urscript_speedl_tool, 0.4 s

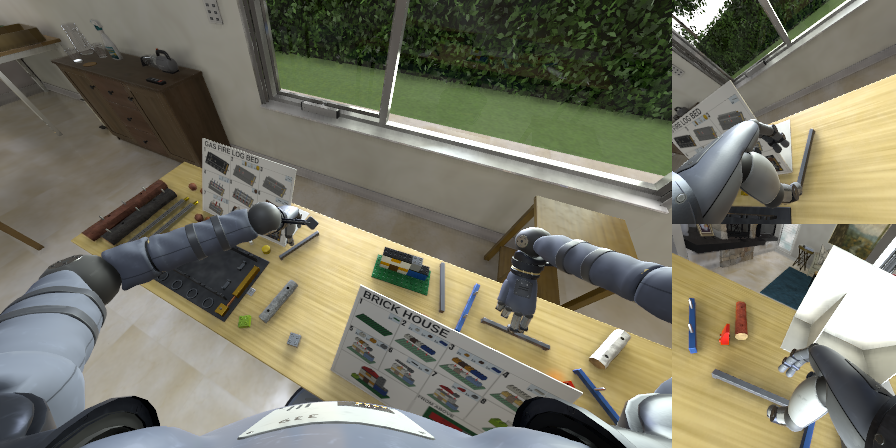R 497 671 206, 23 96 -12, -49 1 -87, 51, tips 15 14 124, 24 80 126, 6 80 125, -10 40 66, -22 39 59. L -131 597 438, 0 100 0, -11 0 -99, 54, tips 15 -12 124, 24 -81 126, 6 -81 125, -10 -40 66, -21 -39 60. Base. Head 0 52. Camera 765, 0 78 62, 100 0 0

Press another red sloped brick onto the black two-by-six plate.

speedl(in_tool([-0.081, 0.017, -0.027, -0.17, 0.00, 0.61]), a=5) # right
rq_move(113) # right
set_thumb([0.000, 0.000, 0.000]) # right
set_index([0.000, 0.000, 0.000]) # right
set_middle([0.000, 0.000, 0.000]) # right
set_ring([0.000, 0.000, 0.000]) # right
set_little([0.000, 0.000, 0.000]) # right
speedl(in_tool([0.000, 0.000, 0.000, 0.00, 0.00, 0.00]), a=5) # left
rq_move(110) # left
set_thumb([0.000, 0.000, 0.000]) # left
set_index([0.000, 0.000, 0.000]) # left
set_middle([0.000, 0.000, 0.000]) # left
set_ring([0.000, 0.000, 0.000]) # left
set_little([0.000, 0.000, 0.000]) # left
set_base([0.000, 0.000, 0.000])
set_head([0.00, 0.00])
